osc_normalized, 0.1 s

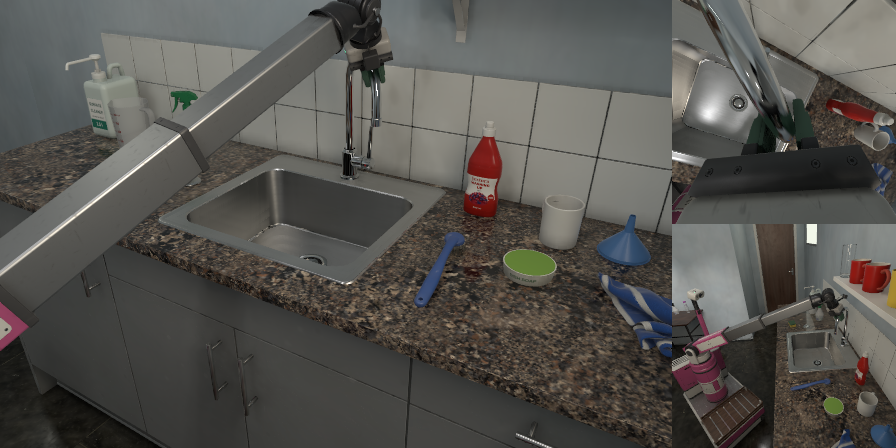R 941 654 482, 30 39 -87, 95 -19 25, 24. Camera 571 -558 775, 20 86 -47, 97 -23 -1

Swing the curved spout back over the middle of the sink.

[-0.071, 0.004, 0.000, 0.006, 0.000, -0.108, 0.67]
